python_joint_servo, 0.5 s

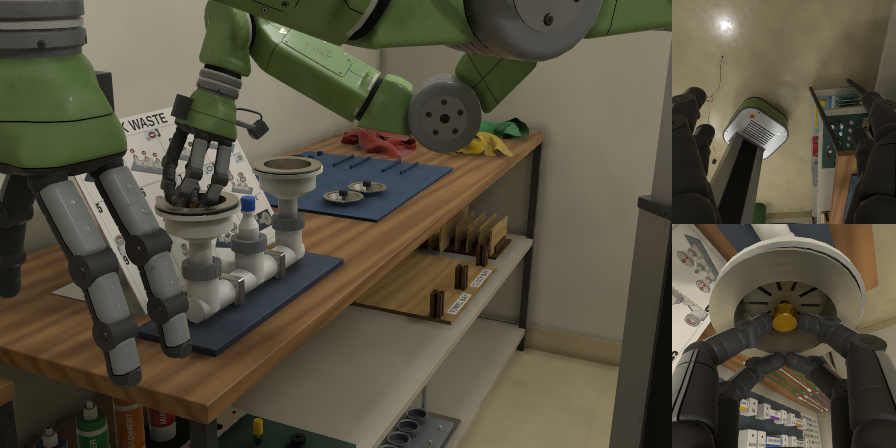R joints 26 -1 31 89 150 129 8, 528 -340 197, 35 12 -93, -27 96 2, 17, tips 19 -15 146, 18 18 146, -18 7 143, -18 -7 143. L joints 7 50 24 36 125 141 -113, 679 266 305, 0 0 -100, 62 -78 0, 126, tips 18 74 147, 18 -74 147, -18 -74 147, -18 74 147. Torso joints 825. Base. Camera 657 705 492, -30 -90 -31, -95 32 0
right.servo_j([0.451, -0.019, 0.545, 1.551, 2.609, 2.248, 0.138])
right.gripper.move(0.017)
right.move_thumb(0.019, -0.015, 0.146)
right.move_index(0.018, 0.018, 0.146)
right.move_middle(-0.018, 0.007, 0.143)
right.move_ring(-0.018, -0.007, 0.143)
left.servo_j([0.115, 0.870, 0.414, 0.629, 2.186, 2.465, -1.971])
left.gripper.move(0.126)
left.move_thumb(0.018, 0.074, 0.147)
left.move_index(0.018, -0.074, 0.147)
left.move_middle(-0.018, -0.074, 0.147)
left.move_ring(-0.018, 0.074, 0.147)
torso.move(0.825)
base.move(0.000, 0.000, 0.000)

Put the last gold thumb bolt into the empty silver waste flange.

right.servo_j([0.452, -0.019, 0.554, 1.551, 2.599, 2.264, 0.130])
right.gripper.move(0.025)
right.move_thumb(0.019, -0.020, 0.146)
right.move_index(0.018, 0.022, 0.147)
right.move_middle(-0.018, 0.010, 0.143)
right.move_ring(-0.018, -0.010, 0.143)
